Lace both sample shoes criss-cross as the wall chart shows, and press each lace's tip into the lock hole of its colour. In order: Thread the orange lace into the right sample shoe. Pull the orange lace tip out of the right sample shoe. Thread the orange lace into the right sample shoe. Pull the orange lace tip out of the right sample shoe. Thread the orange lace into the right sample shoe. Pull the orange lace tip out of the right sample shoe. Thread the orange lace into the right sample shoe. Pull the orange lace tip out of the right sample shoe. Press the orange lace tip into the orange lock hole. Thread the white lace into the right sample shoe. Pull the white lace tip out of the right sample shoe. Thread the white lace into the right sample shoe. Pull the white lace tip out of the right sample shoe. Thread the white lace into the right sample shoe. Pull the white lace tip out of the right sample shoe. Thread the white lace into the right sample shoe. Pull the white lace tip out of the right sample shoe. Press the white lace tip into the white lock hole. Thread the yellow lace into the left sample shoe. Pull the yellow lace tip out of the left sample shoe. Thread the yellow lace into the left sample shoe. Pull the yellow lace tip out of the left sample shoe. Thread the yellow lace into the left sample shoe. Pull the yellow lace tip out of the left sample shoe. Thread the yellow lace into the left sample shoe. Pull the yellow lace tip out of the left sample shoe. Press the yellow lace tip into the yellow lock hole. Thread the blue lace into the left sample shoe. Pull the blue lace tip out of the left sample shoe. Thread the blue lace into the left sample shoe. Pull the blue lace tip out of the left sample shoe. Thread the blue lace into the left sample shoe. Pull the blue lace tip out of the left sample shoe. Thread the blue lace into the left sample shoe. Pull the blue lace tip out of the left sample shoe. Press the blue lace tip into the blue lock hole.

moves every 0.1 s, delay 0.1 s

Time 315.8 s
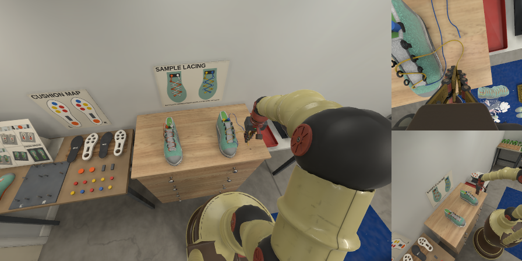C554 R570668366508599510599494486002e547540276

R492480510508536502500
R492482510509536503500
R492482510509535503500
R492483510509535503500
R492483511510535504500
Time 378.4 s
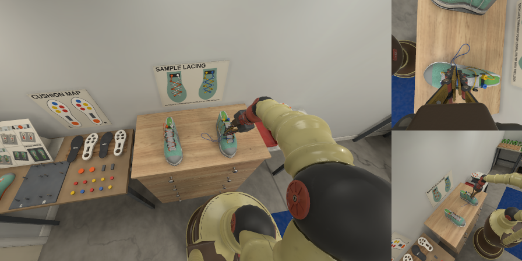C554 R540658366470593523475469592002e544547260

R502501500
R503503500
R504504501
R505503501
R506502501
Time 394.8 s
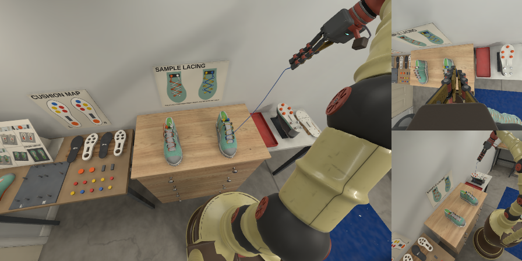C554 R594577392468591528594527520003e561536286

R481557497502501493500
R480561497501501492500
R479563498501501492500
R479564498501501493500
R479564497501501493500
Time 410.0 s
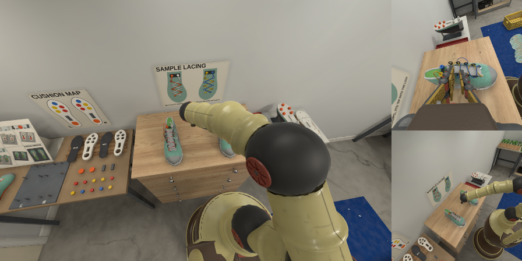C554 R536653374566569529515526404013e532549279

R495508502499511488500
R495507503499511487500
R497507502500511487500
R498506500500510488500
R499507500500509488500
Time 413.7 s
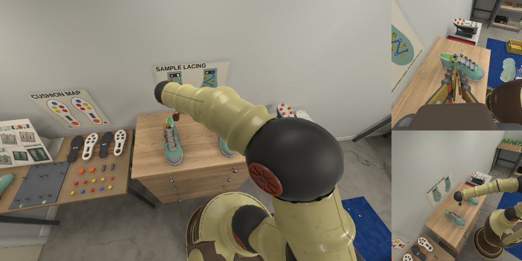C554 R512626372558576530557489418003e533540270

R488449495484470501500
R487449495485470500500
R486449495486469500500
R487450496487468500500
R487450496489468500500
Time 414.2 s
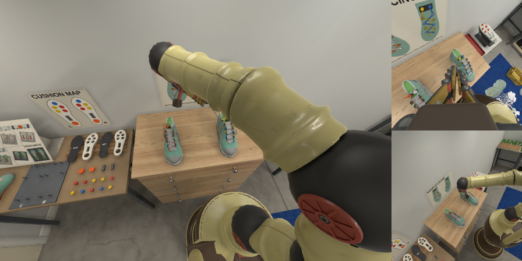C554 R504600370539585535590473465003e541533261

R488452497491469500500
R490463505494475499500
R493477516496483499500
R495491526498492500500
R496501530
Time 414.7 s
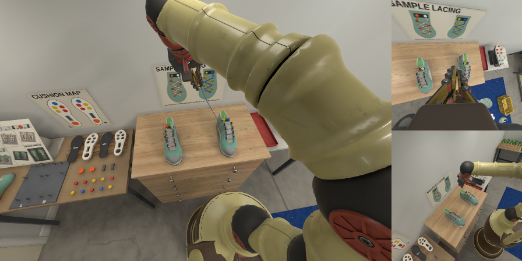C554 R498582373524590537595471509003e540530263

R501512527500499501500
R505523519500499503500
R512538507500499505500
R516550498500499507500
R518559494500499508500
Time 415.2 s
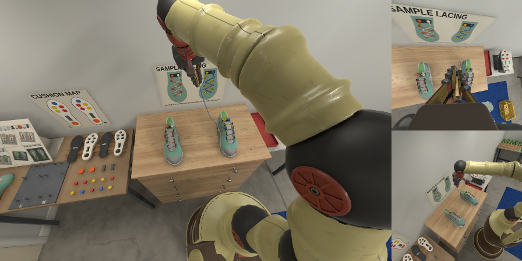C554 R500594382519591536596476511003e539532265

R519562495499498509500
R518564496499498509500
R518564495499499509500
R518564491499499508500
R518563487499499507500
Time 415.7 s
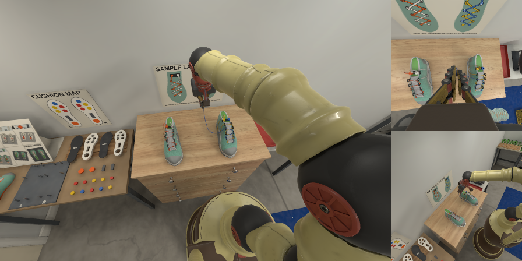C554 R508626381504594535599491514003e542536262

R518559482499499506500
R517554477499499505500
R515550472
R514547469500500502500
R513545466
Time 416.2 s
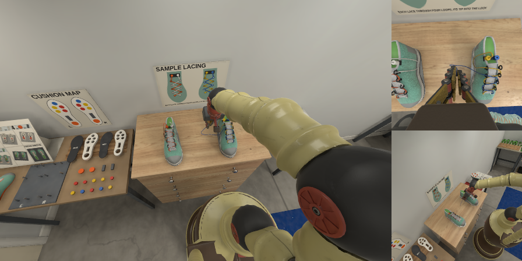C554 R516655371496594534599499516003e543539259

R514543464
R514542464
R513539465
R510532468
R508523472
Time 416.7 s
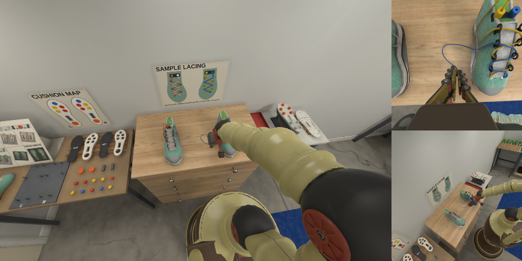C554 R522677353495594534599500516003e544543254

R507514475
R506508477499500500514
R504503485499500500512
hold
R502501500
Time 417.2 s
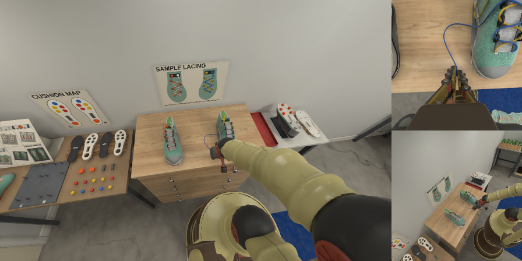C554 R524683343495594535599500516003e545544249

hold
hold
R502499502498500500500
R501498509491500499500
R499497516483500497500
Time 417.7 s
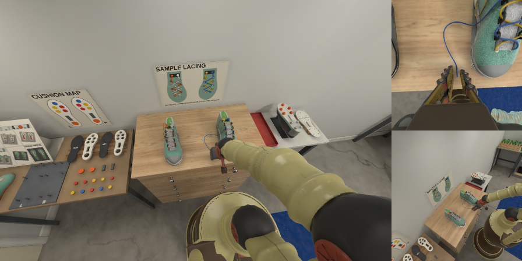C554 R524683343495595532599500516018e544543253

R497497522478500497500
R497498521478500497500
R499499514485500498500
R501500506493500499500
R502500501
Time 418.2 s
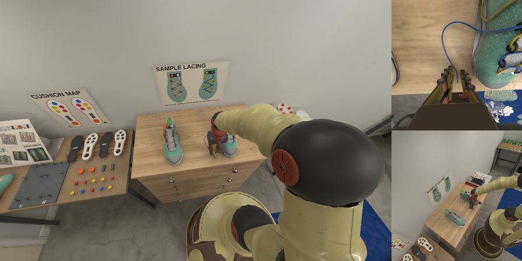C554 R523682350500600500599500516018e540542275

R502499499500500500500
hold
hold
hold
hold
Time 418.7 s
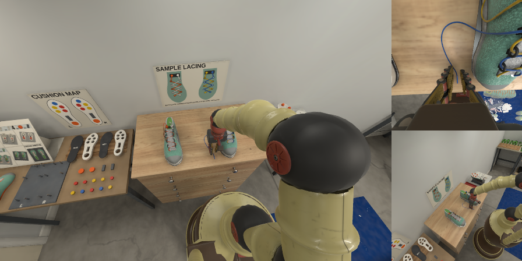C554 R523682351500600500599500516018e539543277

R502502498500494500500
R502504496500488500500
R502506496500487500500
R501506497500489500500
R501507498
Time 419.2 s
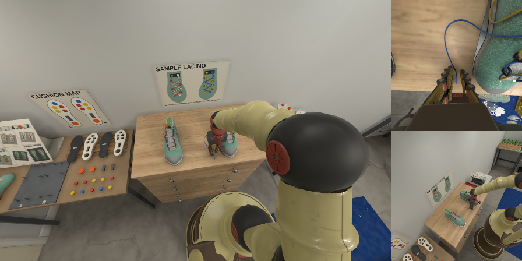C554 R523684350500600500595500530018e539543277

R501507499
hold
R502503499500500500482
hold
hold
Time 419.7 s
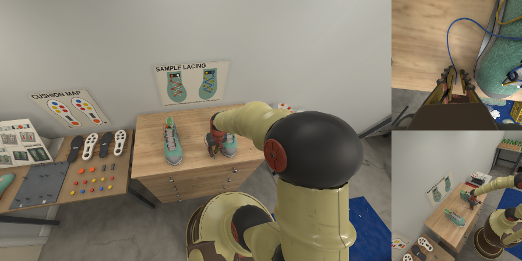C554 R522686350500600500594500533018e539543278

hold
hold
hold
hold
hold
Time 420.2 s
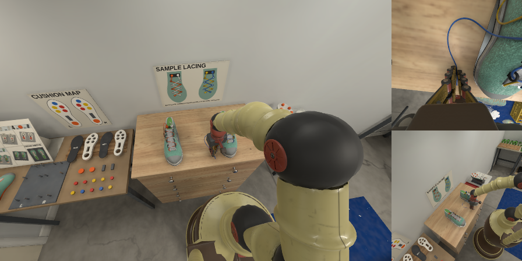C554 R523686350500600500594500533002e539544278

hold
hold
hold
hold
R502491501500499500500
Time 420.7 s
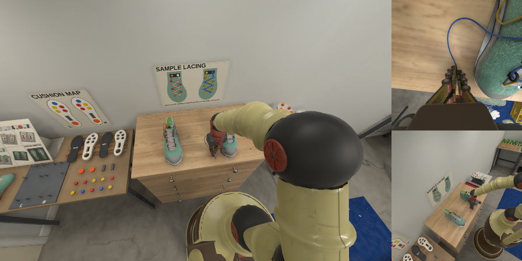C554 R523686350500600500594500533002e539544278

R502480503500496501500
R503472508502486503500
R505470513504476504500
R507470516506469505500
R507470518507467505500
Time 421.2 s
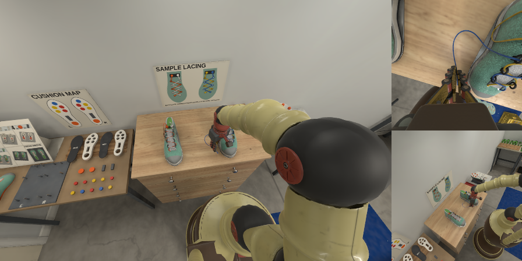C554 R524673355494600505580502560002e541540271

R507472517508466504500
R507473517509466503500
R507474518510467503500
R508476518511467502500
R507478517512467502500
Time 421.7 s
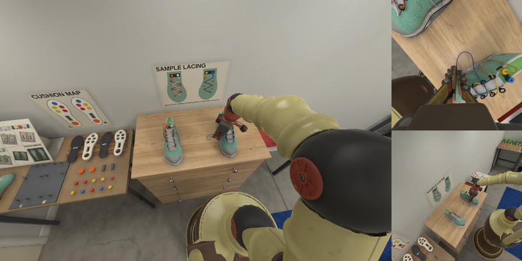C554 R527660364482597514532492594002e543539266

R507479517512467501500
R508480518513468500500
R509481518513470500500
R513489518510477500500
R518497517507485500500
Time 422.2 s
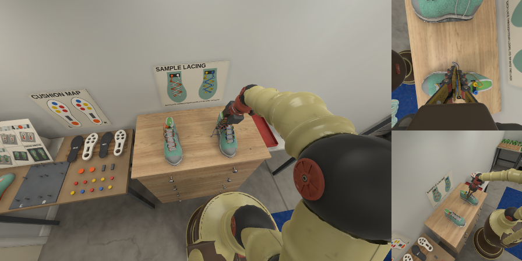C554 R531651373472593522481472594002e544539266

R520505515504493500500
R518507512
R513505507
R508501503500500499500
hold
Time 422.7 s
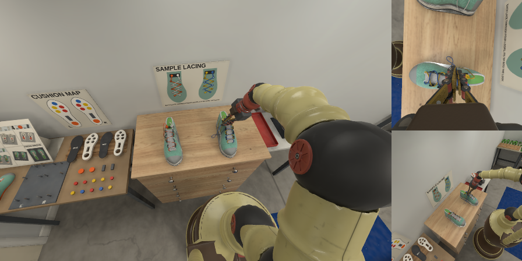C554 R538653378470593523475469592002e546541272

R502500499
hold
hold
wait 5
R502500499
R503502499
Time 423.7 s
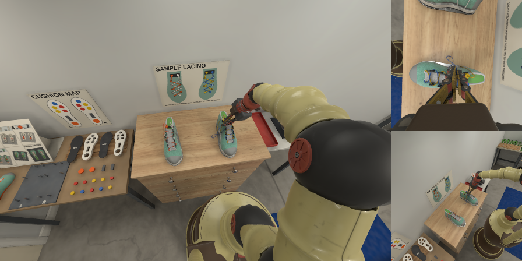C554 R538653378471593523475470592002e546541272

R504503499
R505502500
R505500501
R506500501
R506500501
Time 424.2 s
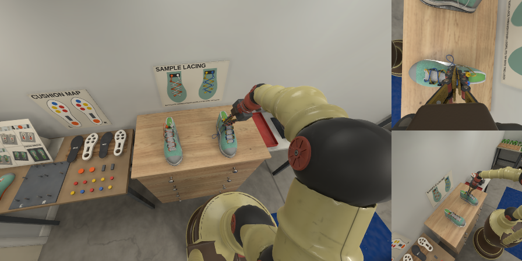C554 R540654379471593523475470592002e546541273

R506501501
R506500501
R506500501
R506500501
R505501501
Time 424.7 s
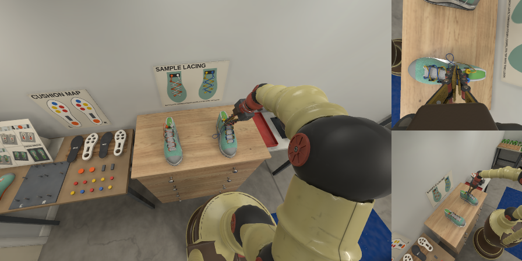C554 R542655380471593523475470592002e547541274

R505501501
R506500501
hold
R504499500
hold
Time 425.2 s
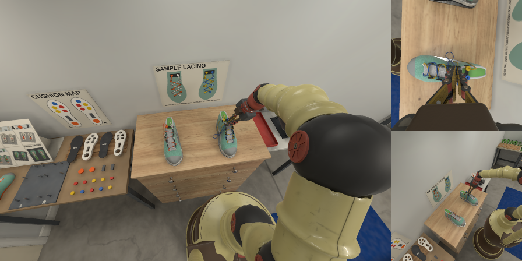C554 R544655380471593523475470592002e547542275

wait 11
R502500499500500500515
R502500499500500500510
hold
hold
R501499500
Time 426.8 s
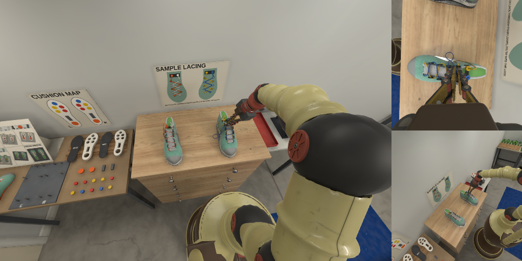C554 R544655380471593523475470592009e547542275

hold
R502496499500500501500
R507489497499500505500
R512484498497499511500
R515488500493498521500
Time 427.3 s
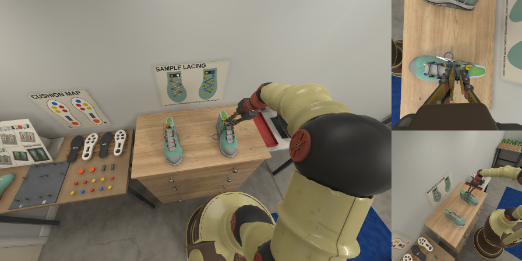C554 R546652380464591521477470592012e549542276

R516496504491497529500
R515500506491497530500
R512500505493498524500
R507500502496499514500
R504501500498499507500
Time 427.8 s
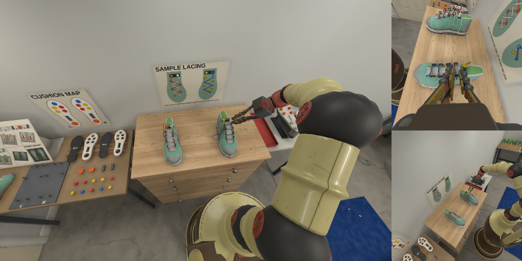C554 R552651381430571508484474595012e562549295

Re498513497
Re496511494
Re495507493
Re496503495
hold
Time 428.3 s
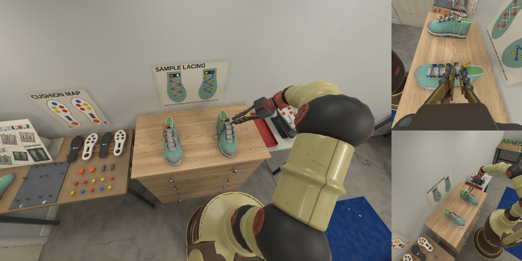C554 R552651382429570507485474595012e563552296

hold
R504502500499500506500
R506505501498499512500
R507508502498498515500
R506507502498498515500
R505507501498498515500
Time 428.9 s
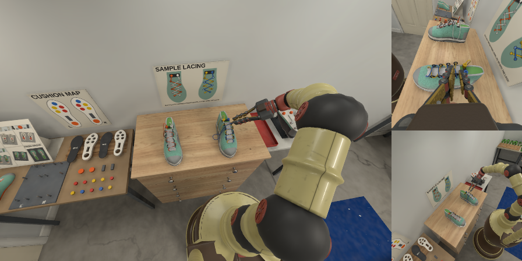C554 R554654382419558504487475596012e570559305

R506507501497498515500
R505507501498499514500
R503507500498499513500
R499505499499499509500
R496503500
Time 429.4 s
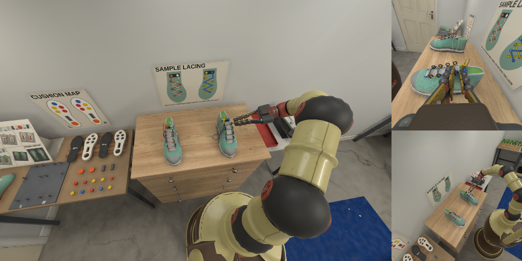C554 R556657383407537499490476597012e578569314

R494501500
R495502499
R498501498
R500500499
hold
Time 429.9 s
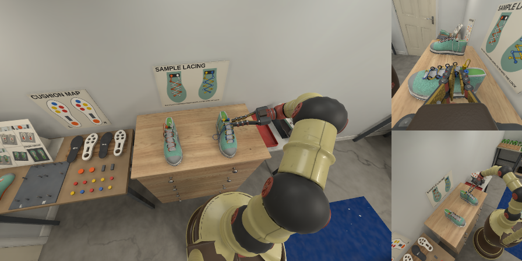C554 R553658383406535499490476597012e578569314

hold
R501499499500500500488
R502499499
R503497500
R506496500
R509496501
R513497502
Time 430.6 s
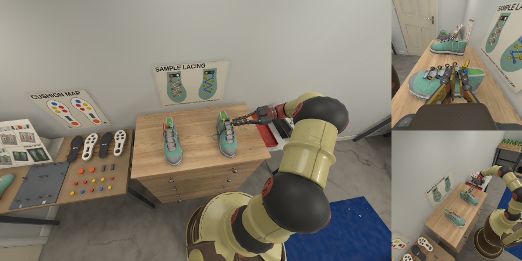C554 R555657383407536499490476597000e578569314

R516498503
R517498503
R512498502
Re498503497
hold
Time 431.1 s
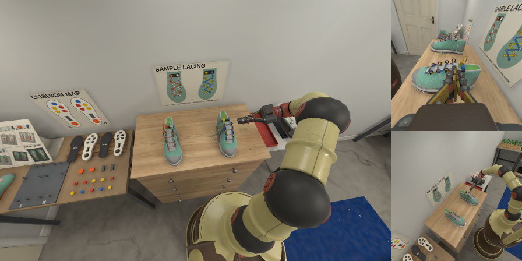C554 R561657385407536499490476597000e581571315

hold
R497495497501501493514
R492492495502502486512
R488488493504502482500
R488490493503502481500
